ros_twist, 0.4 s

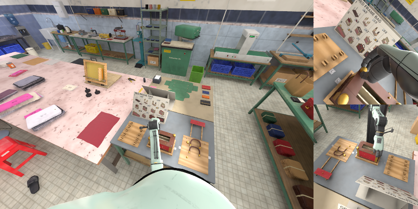R 575 264 156, 0 0 -100, 96 29 0, 15, tips 20 39 148, 32 73 150, 8 73 150, -13 51 67. Base. Head 23 46. Camera 104 32 1011, 64 27 -72, 39 -92 0

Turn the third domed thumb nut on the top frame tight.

twist: {linear: {x: -0.001, y: 0.000, z: 0.001}, angular: {x: 0.02, y: 0.01, z: -1.16}}
gripper: {position: 0.001}
thumb: {thumb_x: 0.000, thumb_y: 0.000, thumb_z: 0.000}
index: {index_x: 0.000, index_y: 0.000, index_z: 0.000}
middle: {middle_x: 0.000, middle_y: 0.000, middle_z: 0.000}
ring: {ring_x: 0.000, ring_y: 0.000, ring_z: 0.000}
cmd_vel: {linear: {x: 0.000, y: 0.000}, angular: {z: 0.000}}
head: {pan: 0.00, tilt: 0.00}
